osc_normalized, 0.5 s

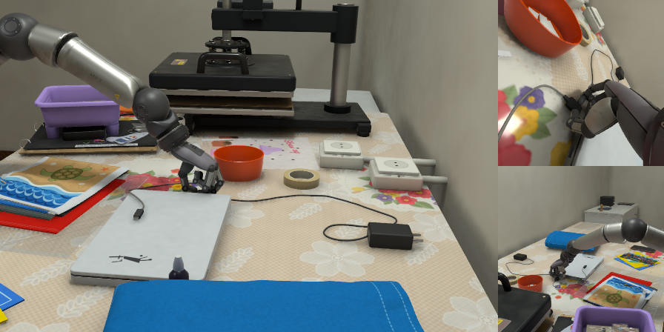R 535 -543 6, -6 -3 -100, 69 -72 -2, 7, tips 17 25 91, 17 51 92, 5 38 52, -8 36 47. Camera 5 -1340 430, 59 72 -35, 78 -63 2

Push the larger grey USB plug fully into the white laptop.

[-0.010, -0.010, 0.007, 0.000, 0.000, 0.000, 1.00, 0.000, 0.000, 0.000, 0.000, 0.000, 0.000, 0.000, 0.000, 0.000, 0.000, 0.000, 0.000]
